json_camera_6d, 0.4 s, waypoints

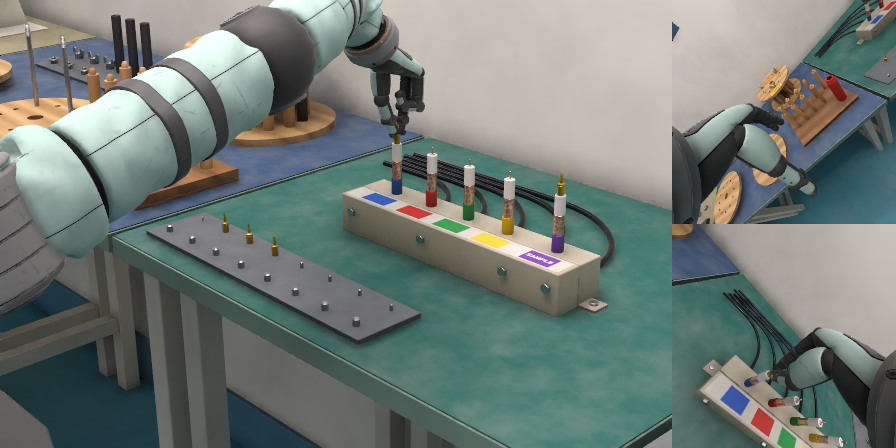R 76 -118 1362, 3 92 38, 75 -27 60, 0, tips 13 33 104, 14 45 106, 5 37 57. L -514 -295 1421, 2 93 38, -75 26 -61, 81, tips 13 10 103, 18 -89 104, 3 -90 105. Base. Camera 544, -2 -93 -38
{"right": {"position": [0.076, -0.118, 1.362], "rotation": [-0.663, -0.266, 0.700, 0.748, -0.275, 0.604], "gripper": 0.000, "thumb": [0.013, 0.033, 0.104], "index": [0.014, 0.045, 0.106], "middle": [0.005, 0.037, 0.057]}, "left": {"position": [-0.514, -0.295, 1.421], "rotation": [0.663, 0.269, -0.699, -0.748, 0.264, -0.608], "gripper": 0.081, "thumb": [0.013, 0.010, 0.103], "index": [0.018, -0.089, 0.104], "middle": [0.003, -0.090, 0.105]}, "base": [0.000, 0.000, 0.000]}

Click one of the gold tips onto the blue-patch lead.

{"right": {"position": [0.076, -0.117, 1.363], "rotation": [-0.663, -0.265, 0.700, 0.748, -0.269, 0.607], "gripper": 0.000, "thumb": [0.013, 0.032, 0.104], "index": [0.014, 0.046, 0.106], "middle": [0.005, 0.037, 0.057]}, "left": {"position": [-0.513, -0.296, 1.422], "rotation": [0.663, 0.269, -0.699, -0.748, 0.264, -0.609], "gripper": 0.081, "thumb": [0.013, 0.010, 0.103], "index": [0.018, -0.089, 0.104], "middle": [0.003, -0.090, 0.105]}, "base": [0.000, 0.000, 0.000]}
